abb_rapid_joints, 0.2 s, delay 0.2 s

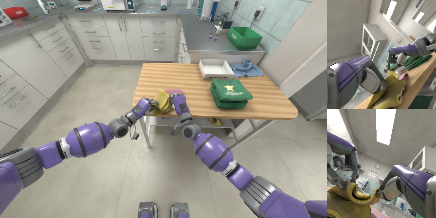R joints 38 21 -40 88 63 26 -40, 587 -42 881, 88 31 -37, 35 12 93, 0, tips 15 38 125, 16 53 126, 6 45 63, -10 43 56. L joints 59 43 -72 90 -120 -26 170, 547 39 854, 61 -58 -54, -39 37 -84, 0, tips 16 -39 123, 16 -57 124, 7 -45 63, -10 -43 56. Torso joints 434. Base. Head 0 52. Camera 161 0 1310, 62 0 -78, 0 -100 0
T_ROB_R: MoveAbsJ [37.7,20.9,-39.8,88.1,62.8,26.4,-40.3], vmax, fine, tool0;
T_ROB_R: g_MoveTo 0.0;
T_ROB_R: Set_thumb [15.1,37.6,125.1];
T_ROB_R: Set_index [16.3,52.9,126.0];
T_ROB_R: Set_middle [6.1,44.8,62.8];
T_ROB_R: Set_ring [-9.8,43.4,55.6];
T_ROB_L: MoveAbsJ [59.5,42.6,-72.3,89.6,-119.8,-26.4,169.5], vmax, fine, tool0;
T_ROB_L: g_MoveTo 0.0;
T_ROB_L: Set_thumb [16.0,-38.6,122.9];
T_ROB_L: Set_index [16.1,-57.2,124.1];
T_ROB_L: Set_middle [6.9,-44.6,63.0];
T_ROB_L: Set_ring [-10.1,-43.0,55.6];
Set_torso [433.9];
Set_base [0.0,0.0,0.0];
Set_head [-0.1,51.7];

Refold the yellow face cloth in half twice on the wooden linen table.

T_ROB_R: MoveAbsJ [34.2,17.9,-38.4,87.9,62.4,29.1,-44.4], vmax, fine, tool0;
T_ROB_R: Set_thumb [15.8,51.0,120.6];
T_ROB_R: Set_index [18.3,39.3,121.1];
T_ROB_R: Set_middle [6.1,44.1,63.3];
T_ROB_R: Set_ring [-9.8,42.8,55.6];
T_ROB_L: MoveAbsJ [76.5,44.3,-97.5,86.3,-111.7,-38.9,173.2], vmax, fine, tool0;
T_ROB_L: Set_thumb [15.5,-44.4,121.0];
T_ROB_L: Set_index [17.0,-51.4,122.1];
T_ROB_L: Set_middle [6.9,-44.3,63.6];
T_ROB_L: Set_ring [-10.0,-42.6,55.9];
Set_base [0.1,0.1,0.0];
